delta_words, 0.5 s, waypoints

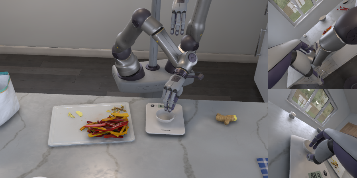R 182 918 1256, -20 91 -36, -47 -41 -78, 27, tips 17 30 137, 24 73 138, 6 74 137, -11 31 88. L 211 654 1554, 0 100 0, 14 0 99, 106, tips 17 12 136, 28 -115 137, 5 -116 138, -18 -116 134. Camera 979, 1 55 84, 100 -2 0

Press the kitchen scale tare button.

R left 62 up 13 away 43 tipaway 0 open 1t500500500i500500500m500500500r500500501 L right 0
